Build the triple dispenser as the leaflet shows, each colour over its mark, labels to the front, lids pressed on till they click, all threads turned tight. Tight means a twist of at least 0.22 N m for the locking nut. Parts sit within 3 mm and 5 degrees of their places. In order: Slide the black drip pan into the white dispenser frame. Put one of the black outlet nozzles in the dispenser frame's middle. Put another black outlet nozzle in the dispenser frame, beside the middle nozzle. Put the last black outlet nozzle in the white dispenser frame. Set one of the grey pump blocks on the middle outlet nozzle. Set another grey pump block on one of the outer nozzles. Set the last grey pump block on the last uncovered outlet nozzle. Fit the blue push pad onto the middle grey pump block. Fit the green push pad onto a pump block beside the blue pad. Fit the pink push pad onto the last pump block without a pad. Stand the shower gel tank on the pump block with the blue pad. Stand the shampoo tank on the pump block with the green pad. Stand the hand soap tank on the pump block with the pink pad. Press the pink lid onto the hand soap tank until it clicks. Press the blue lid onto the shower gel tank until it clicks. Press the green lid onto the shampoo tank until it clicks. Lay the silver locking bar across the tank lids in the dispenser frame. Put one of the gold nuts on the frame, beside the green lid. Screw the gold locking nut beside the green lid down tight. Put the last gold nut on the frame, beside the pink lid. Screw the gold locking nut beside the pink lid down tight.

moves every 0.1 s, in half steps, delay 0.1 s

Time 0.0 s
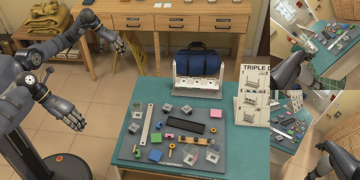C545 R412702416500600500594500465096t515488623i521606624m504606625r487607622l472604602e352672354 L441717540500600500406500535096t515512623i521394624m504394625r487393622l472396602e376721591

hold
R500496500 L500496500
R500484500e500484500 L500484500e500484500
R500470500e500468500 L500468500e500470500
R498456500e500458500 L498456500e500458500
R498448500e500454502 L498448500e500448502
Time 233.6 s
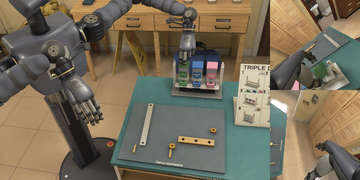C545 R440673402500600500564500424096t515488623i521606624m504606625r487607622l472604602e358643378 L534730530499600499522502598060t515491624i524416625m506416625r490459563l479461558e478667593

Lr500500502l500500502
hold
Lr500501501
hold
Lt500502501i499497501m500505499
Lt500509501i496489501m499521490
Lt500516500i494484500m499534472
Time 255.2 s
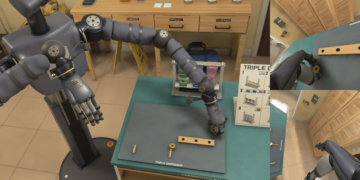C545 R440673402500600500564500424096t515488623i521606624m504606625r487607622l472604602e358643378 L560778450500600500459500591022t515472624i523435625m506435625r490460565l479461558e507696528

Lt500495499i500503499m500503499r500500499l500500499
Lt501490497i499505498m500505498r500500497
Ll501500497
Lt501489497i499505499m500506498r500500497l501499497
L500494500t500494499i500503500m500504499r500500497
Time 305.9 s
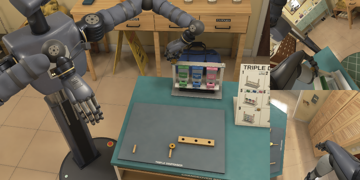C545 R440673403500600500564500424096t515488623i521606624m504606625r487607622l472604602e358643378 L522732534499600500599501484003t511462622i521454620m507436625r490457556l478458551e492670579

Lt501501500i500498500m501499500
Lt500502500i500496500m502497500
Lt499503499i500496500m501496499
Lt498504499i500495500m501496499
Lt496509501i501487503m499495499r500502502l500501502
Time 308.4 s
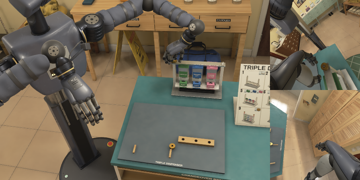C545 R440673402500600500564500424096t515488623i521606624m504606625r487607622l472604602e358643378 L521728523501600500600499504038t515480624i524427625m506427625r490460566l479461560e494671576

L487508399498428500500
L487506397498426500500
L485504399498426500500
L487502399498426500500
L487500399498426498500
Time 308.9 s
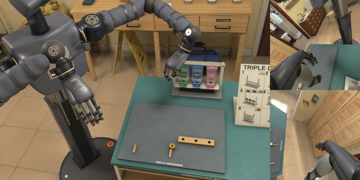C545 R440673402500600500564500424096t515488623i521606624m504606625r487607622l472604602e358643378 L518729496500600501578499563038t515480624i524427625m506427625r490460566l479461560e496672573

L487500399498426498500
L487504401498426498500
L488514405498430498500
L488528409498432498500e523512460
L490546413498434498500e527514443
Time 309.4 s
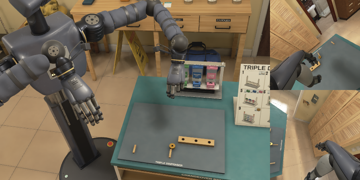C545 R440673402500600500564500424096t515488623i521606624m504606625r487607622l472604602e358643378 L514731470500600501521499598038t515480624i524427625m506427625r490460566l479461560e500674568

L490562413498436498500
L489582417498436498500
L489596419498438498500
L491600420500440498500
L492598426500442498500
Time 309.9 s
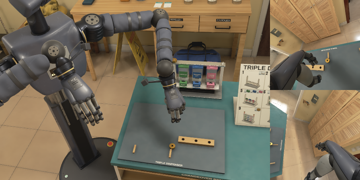C545 R440673402500600500564500424096t515488623i521606624m504606625r487607622l472604602e358643378 L512749447499600501463499593038t515480624i524427625m506427625r490460566l479461560e507683549

L493586438500450496500
L494568452500460496500
L495546468500474498500
L498528482500486498500
L499514494500494498500
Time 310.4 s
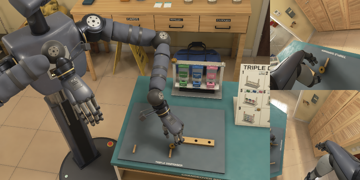C545 R440673402500600500564500424096t515488623i521606624m504606625r487607622l472604602e358643378 L510769432499600501429499571038t515480624i524427625m506427625r490460566l479461560e505699527

hold
R500500500
hold
hold
L502506500
L502514500500498500500
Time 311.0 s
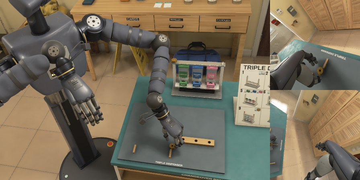C545 R440673402500600500564500424096t515488623i521606624m504606625r487607622l472604602e358643378 L510771431500600500427500569038t515480624i524427625m506427625r490460566l479461560e505700526

L500524500
L500530500e497508494
L500528500e497506494
L500518498498500498500
L498510500
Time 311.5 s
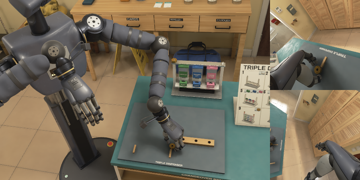C545 R440673402500600500564500424096t515488623i521606624m504606625r487607622l472604602e358643378 L510777431500600500427500568038t515480624i524427625m506427625r490460566l479461560e504702524

L500502502500500500500
hold
L500500500t500496500i500504500m500504500
Lt500489500i500511500m500511500
Lt500496500i500502500m500502500l500500499
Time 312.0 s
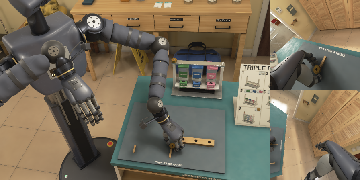C545 R440673402500600500564500424096t515488623i521606624m504606625r487607622l472604602e358643378 L510778431500600500427500568035t515478624i524429626m506429625r490460566l479461560e504703524

Li500503500m500502500l500501500
Lt500502500i500502500m500501500
Lt500496499i500505499m500505499l500500499
Lt501491498i499506498m500506498r500500498l500499498
Lt501489498i499506498m500506498r500500497l501500497
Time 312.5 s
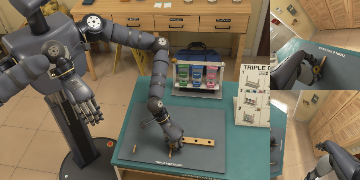C545 R440673402500600500564500424096t515488623i521606624m504606625r487607622l472604602e358643378 L510778431500600500427500568023t515474624i524436625m506435625r490460566l479461559e504703524

L500498500t501492499i499504499m500503499l501499497
L500494500r500500497
L500488500i499505499r500500497l501500498
L500478500t501491498i499506499m500504499l500500498
L500470500r500500497l500500498
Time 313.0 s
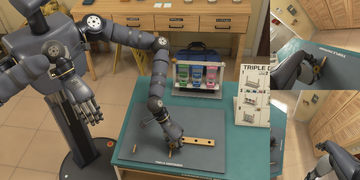C545 R440673402500600500564500424096t515488623i521606624m504606625r487607622l472604602e358643378 L510777431500600500427500568021t515472624i523436625m506436625r490460561l479460555e504703525

L500466500t501490498i500507499m500505499l500500498
L500466500r500499497l500499498
L498472500t501489497l500499498
L500482500
L500492500i498506498r499499499l500499499
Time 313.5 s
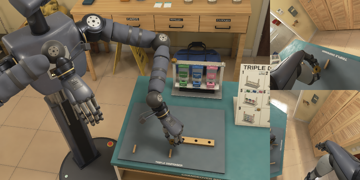C545 R440673402500600500564500424096t515488623i521606624m504606625r487607622l472604602e358643378 L510769431500600500427500568020t515472624i525437626m507437625r490459558l479459552e505700526

hold
hold
L505494508500498500500r500499499
L511486515500494500500
L523472530500488500500
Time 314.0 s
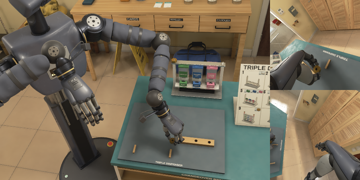C545 R440673402500600500564500424096t515488623i521606624m504606625r487607622l472604602e358643378 L511767432500600500426500567020t515472624i524436626m507437625r490458557l478459551e505699527

L536460545500480500500e509468537
L550446562500474500500
L559436575500470500500
L565432583500466500500
L568434584500464500500
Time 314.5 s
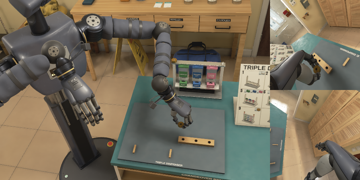C545 R440673402500600500565500424096t515488623i521606624m504606625r487607622l472604602e358643378 L523754448500600500413500550020t515472624i524436626m507437625r490458556l478458551e507691538

L568444586502458500500
L570456588502454500500
L574468592500448500500
L579478596500444500500e493474533
L579480598502440500500
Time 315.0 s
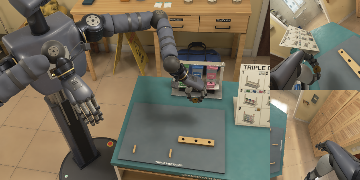C545 R440673402500600500564500424096t515488623i521606624m504606625r487607622l472604602e358643378 L542742472500600500400500509020t515472624i524436626m507437625r490458556l478458551e505683553

L579476598502438500500
L577470596502440500500
L576460594502440500500
L574456592500440500500
L572454590500442500500
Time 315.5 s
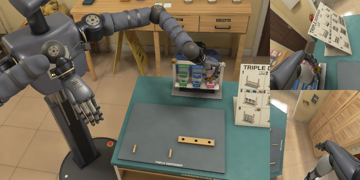C545 R440673402500600500564500424096t515488623i521606624m504606625r487607622l472604602e358643378 L563734497500600500411500454020t515472624i524436626m507437625r490458556l478458551e504679558

L568460584502446500500
L561470575502452498500
L547482558502462498500
L534492541502472500500
L518500523502484500500
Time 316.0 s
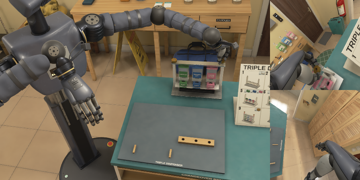C545 R440673402500600500564500424096t515488623i521606624m504606625r487607622l472604602e358643378 L579726517500600500439500421020t515472624i524436626m507437625r490458556l478458551e505678554

L507506509
L502506502
L500502500500500498500
Le500494502
L500498500
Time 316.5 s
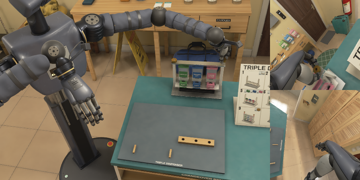C545 R440673402500600500564500424096t515488623i521606624m504606625r487607622l472604602e358643378 L581727519500600501443501418020t515472624i524436626m507437625r490458556l478458551e506679552

hold
hold
L500500500
L500502500500500502500
L500506500
L500506500
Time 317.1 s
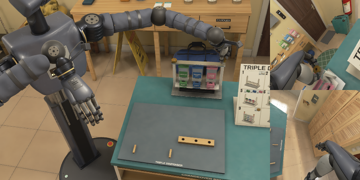C545 R440673402500600500564500424096t515488623i521606624m504606625r487607622l472604602e358643378 L581727519499600501443500418020t515472624i524436626m507437625r490458556l478458551e506678552

L500508500
L498508500
L498508500
L500506500
L500506500
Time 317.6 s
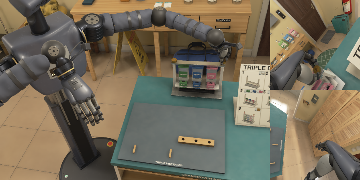C545 R440673402500600500564500424096t515488623i521606624m504606625r487607622l472604602e358643378 L581729519499600501443500418020t515472624i524436626m507437625r490458556l478458551e506679552

L500506500
L500504500
hold
hold
L500500498500540500500
L500500498500580500500
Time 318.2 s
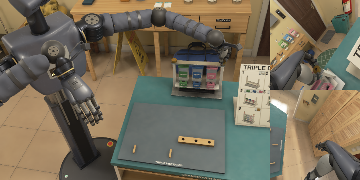C545 R440673402500600500564500424096t515488623i521606624m504606625r487607622l472604602e358643378 L581730519499600501443500418020t514472624i524437626m507437625r490458556l478458551e506679552

L500498500498596500500
L500498500498596500500
L500500498500596500500
L500500498500594500500
L500498498498588500500
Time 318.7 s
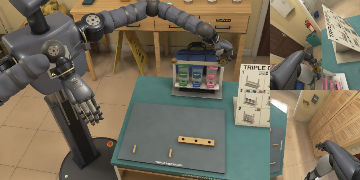C545 R440673403500600500565500424096t515488623i521606624m504606625r487607622l472604602e358643378 L581730519500600502401500486020t515472624i524436626m506437625r490458556l478458551e498674570

L500500498498582500500
L500500498498576498500
L500498498500574498500
L500500498500572500500
L500500498500574500500
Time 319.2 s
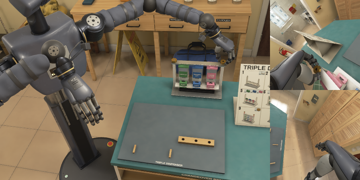C545 R440673403500600500564500424096t515488623i521606624m504606625r487607622l472604602e358643378 L582730519501600501418500557020t515472624i524436626m506437625r490458556l478458551e495672575

L498500498500578500500
L498500498500578500500
L500500498500572500500e536518431
L500500498500566500500
L500498498500554500500t500494499i500504499m500502499
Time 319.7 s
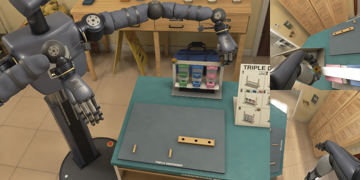C545 R440673402500600500564500424096t515488623i521606624m504606625r487607622l472604602e358643378 L582730519501600500472500596020t516472624i524436626m506438625r490458556l478458551e502677563

L498498498500530500500t499499500i500501500m500501500
Lt499501500i500499500m500499500
Lt499502500i500497500m500497500
Lt500503500i500496500m500495500
Li500496500
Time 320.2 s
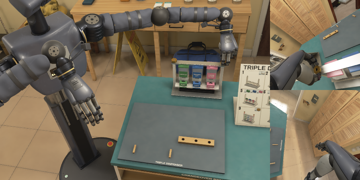C545 R440673402500600500564500424096t515488623i521606624m504606625r487607622l472604602e358643378 L581730519501600499497501600024t516475624i524435626m506436625r490458556l478458551e506678551

Li500496500m500495500r500501501l500501501
Lt499500500r500501502l500501504
L500500502502480500500r500501506l500501503
L500500504502454500500r500501505l501502504
L498500504500438500500l501502503
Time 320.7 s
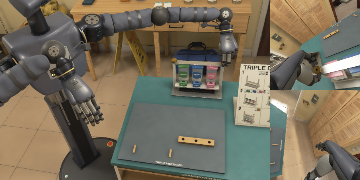C545 R440673402500600500564500424096t515488623i521606624m504606625r487607622l472604602e358643378 L582730518501600500491500600032t515477625i524430626m506430625r490459559l478460554e505678554

L496498502498434500500r500500502l501501503
L496500500498430500500r500500502
L498500500500426500500r500500502l500500502
L500500498500426500500r500500502
L500500498498428500500r500500502
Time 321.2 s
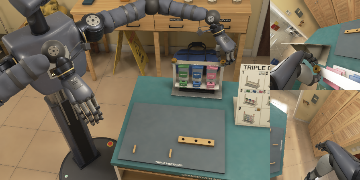C545 R440673402500600500564500424096t515488623i521606624m504606625r487607622l472604602e358643378 L581731519500600501435499576031t515476624i524430626m506430625r490460564l479461558e497673573

L498500500498428500500l500500501
L498500500500426500500
L500498498500418500500
L502498498500412498500
L502498498500404498500
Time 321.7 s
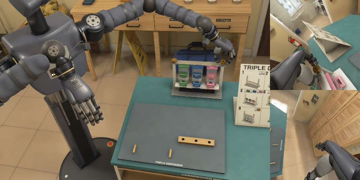C545 R440673402500600500564500424096t515488623i521606624m504606625r487607622l472604602e358643378 L581731519499600500401499517031t515476624i524430626m506430625r490460566l478461560e495672575

L502500498500394500500e539522436
L502500498500388502500
L502498498502388502500
L500502498502388502500
L500502498502388502500t500498500i500503500m500501500
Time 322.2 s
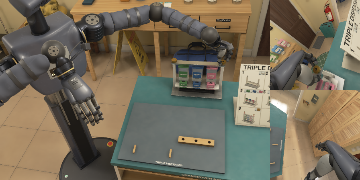C545 R440673402500600500564500424096t515488623i521606624m504606625r487607622l472604602e358643378 L581730519500600499429500429031t515476624i524430626m506430625r490460566l478461560e504678557

L498500498502406502500t500495500i500506500m500505500e523504390
L496500498500432502500t500495500i500506500
L498498500500448502500t500495500i500506500m500505500
L498500500500454502500t500495500m499500500
L500500498500456500500t500496499i499502499m500502499
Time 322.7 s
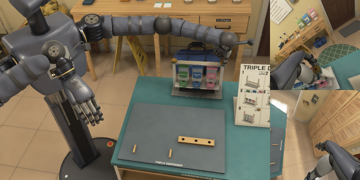C545 R440673402500600500564500424096t515488623i521606624m504606625r487607622l472604602e358643378 L582730519500600500498500400022t515472625i524436626m507434625r490460566l478461560e510680531

L498500498500472500500t501491497i499504498m500504498r500500498l501499498
Lt503488496i499506498m500507497r500500497
L498500498500516500500l501499497
L498498500500536500500t502490497r500500497l501500497e505502576
L498498500500544500500i498507498m500508498r500500497
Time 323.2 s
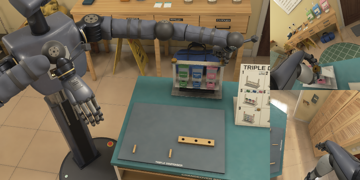C545 R441673402500600500565500424096t515488623i521606624m504606625r487607622l472604602e358643378 L582731519500600500515500401020t515469624i524436625m506433625r490460563l479460557e510679522

L498498500500546500500t500490497m500507498l500500498
L498498498500550500500m500505498r500500497l500500498
L498498498500572500500
L498500500498596502500t498490497m500505498r500499497l500499498
L496498502498608502500
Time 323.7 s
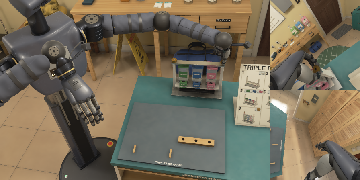C545 R441673402500600500564500424096t515488623i521606624m504606625r487607622l472604602e358643378 L582731519500600501466501406019t517470624i523437625m506435625r490460559l479460554e508679544

L496498502500612500500
L498500502500612500500t497490497r499499498l500499498
L498498502498608500500
L498498502498600500500
L498500502498592500500r500498499
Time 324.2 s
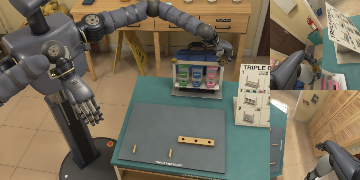C545 R440673402500600500564500424096t515488623i521606624m504606625r487607622l472604602e358643378 L581731519499600501402499480019t516470624i523437625m506435625r490459556l478459551e499674569

L500500504498584500500
L500498504498576500500
L500498504498572500500
L502500504498572500500
L504500504500572500500
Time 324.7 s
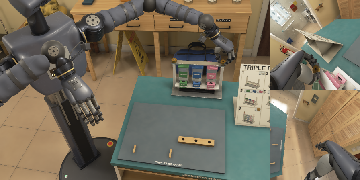C545 R440673402500600500564500424096t515488623i521606624m504606625r487607622l472604602e358643378 L581731519499600501415499553019t516470624i523438625m506435625r490457556l478459551e495672575

L504498504500572500500
L504498504498572500500
L504498504498568500500t496490497i500505498
L506498503498562500500
L506500501500558500500m500504499e542510408
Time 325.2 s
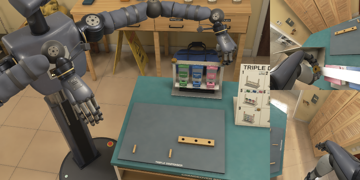C545 R440673402500600500564500424096t515488623i521606624m504606625r487607622l472604602e358643378 L581731519500600501466499594019t516470624i524437625m506435625r490457556l478459551e501676566

L504498500500544500500t498495499i499503500m500502500
Lt500501500i499500500m499500500
L502498500500504502500t500502500i499499500m500499500
Lt500503500i499498500m500497500
Lt500503500i500497500m500496500
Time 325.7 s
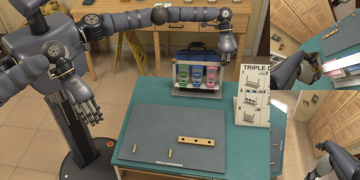C545 R440673402500600500565500424096t515488623i521606624m504606625r487607622l472604602e358643378 L581730519501600500496500600022t517472624i524435626m506434625r490457556l478459551e506677552

Lm500498500
Lt500501500
L500500500500486500500t499501500i500498500r500501502l500501501
L500500500500462500500i500498500r500503503l500502505
L498500502500444500500t499501500m500499500r500502506l500501504
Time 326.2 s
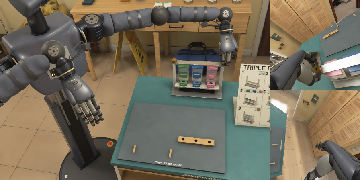C545 R440673402500600500564500424096t515488623i521606624m504606625r487607622l472604602e358643378 L582730519500600501492499600028t517475624i524432626m506431625r490457556l478459551e506677553

L496500500498440500500t499501500r500501504l501501503
L496500500498434500500r500500503l501501503
L498500498500428500500r500500502
L500500498500424498500r500500502l501501503
L500498496498426498500r500500502
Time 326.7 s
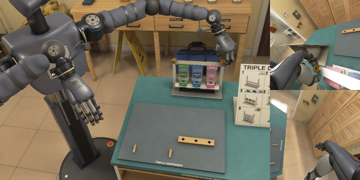C545 R440673402500600500564500424096t515488623i521606624m504606625r487607622l472604602e358643378 L581731520499600501439499579030t515476624i524431626m506430625r490459562l479461557e497673572

L498498498498426500500r500500502
L498500498498426500500r500500502l500499501
L500500498500422500500r500500502
L502498498500416500500l500499501
L502498498500408500500
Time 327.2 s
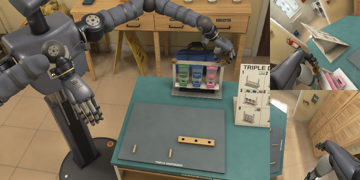C545 R440673402500600500564500424096t515488623i521606624m504606625r487607622l472604602e358643378 L581731519499600500403499522030t515476624i524431626m506430625r490460565l479461559e495672575

L502500500500400500500
L502500498502392500500e542524424
L502500498502388500500
L502498498502388500500
L500502498500388502500e536516384
